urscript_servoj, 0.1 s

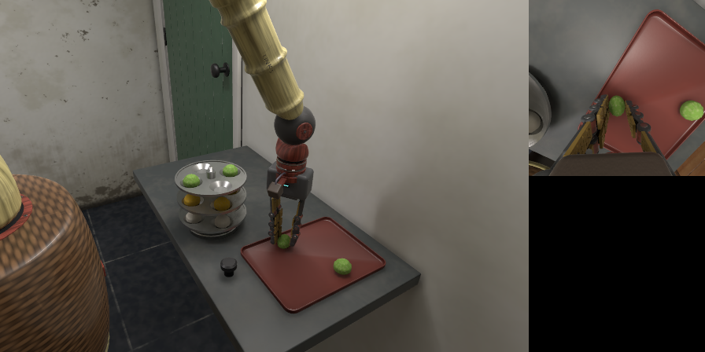R joints 18 29 38 84 0 29 -43, 572 -172 800, -1 0 -100, 43 -90 0, 30. Torso joints 247. Base. Camera 87 -620 1323, 59 64 -49, 75 -66 4
servoj([0.3074, 0.5017, 0.6716, 1.4653, -0.0065, 0.5068, -0.7419])
rq_move(197)
set_torso([0.247])
set_base([0.000, 0.000, 0.0000])

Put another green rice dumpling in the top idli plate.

servoj([0.3102, 0.4338, 0.6518, 1.5000, 0.0027, 0.5534, -0.7875])
rq_move(201)
set_base([0.000, 0.000, 0.0001])
